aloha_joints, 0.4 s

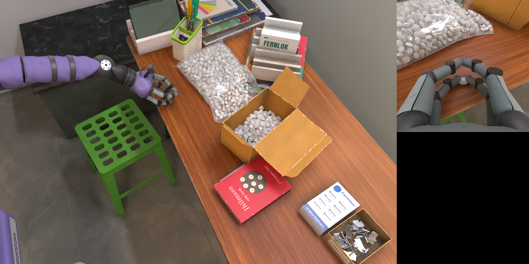R joints 23 79 -61 71 17 24 154, 368 -671 38, -28 -76 -59, -94 35 0, 0, tips 18 -7 146, 18 5 147, -18 13 146, -18 -12 147. Torso joints 447. Camera -349 -472 917, 51 -21 -83, -40 -92 -1
[0.400, 1.378, -1.065, 1.237, 0.295, 0.427, 2.682, 0.00, 0.018, -0.007, 0.146, 0.018, 0.005, 0.147, -0.018, 0.013, 0.146, -0.018, -0.012, 0.147, 0.447]

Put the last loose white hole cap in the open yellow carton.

[0.400, 1.287, -1.075, 1.256, 0.280, 0.460, 2.620, 0.00, 0.018, -0.005, 0.145, 0.018, 0.000, 0.145, -0.018, 0.007, 0.145, -0.018, -0.006, 0.145, 0.447]
